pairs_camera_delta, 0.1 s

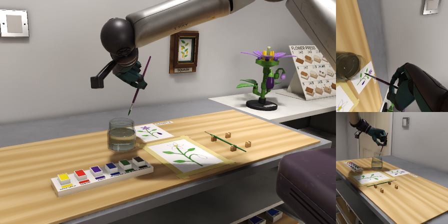R -78 -71 860, 53 51 68, -66 -26 70, 0, tips 17 37 106, 19 53 109, 7 44 65, -10 42 58, -21 40 53. Base. Camera 359, 4 -96 -28

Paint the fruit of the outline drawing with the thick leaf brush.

position x=-1 y=+0 z=-1 rotation rx=+0.0 ry=-0.1 rz=+0.1 grip=+1 thumb thumb_x=+0 thumb_y=+3 thumb_z=-1 index index_x=+1 index_y=-4 index_z=-2 middle middle_x=+0 middle_y=+0 middle_z=+1 ring ring_x=+0 ring_y=+0 ring_z=+0 little little_x=+1 little_y=+0 little_z=+0 | base forward=+0 left=+0 turn_left=+0.0
